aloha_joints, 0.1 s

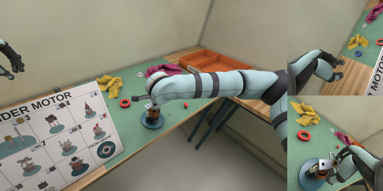R joints 94 51 -78 115 88 -107 132, 525 -96 121, 2 -1 -100, 98 -21 2, 21, tips 13 16 91, 14 61 92, 5 38 54. L joints 126 97 -88 116 118 -93 82, 484 307 327, 0 0 -100, -99 -12 0, 23, tips 13 -22 104, 20 -57 105, 5 -57 106. Torso joints 202. Base. Camera 175 -8 507, 72 -8 -69, -10 -99 2
[2.201, 1.685, -1.539, 2.028, 2.060, -1.631, 1.436, 0.28, 0.013, -0.022, 0.104, 0.020, -0.057, 0.105, 0.005, -0.057, 0.106, 1.646, 0.895, -1.359, 2.002, 1.527, -1.868, 2.304, 0.26, 0.013, 0.016, 0.091, 0.014, 0.061, 0.092, 0.005, 0.038, 0.054, 0.202, 0.000, 0.000, 0.000]

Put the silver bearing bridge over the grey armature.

[2.201, 1.685, -1.539, 2.029, 2.060, -1.631, 1.436, 0.28, 0.013, -0.022, 0.104, 0.020, -0.057, 0.105, 0.005, -0.057, 0.106, 1.642, 0.895, -1.360, 2.001, 1.521, -1.865, 2.303, 0.07, 0.013, 0.019, 0.090, 0.014, 0.057, 0.091, 0.005, 0.038, 0.054, 0.202, 0.000, 0.000, 0.000]
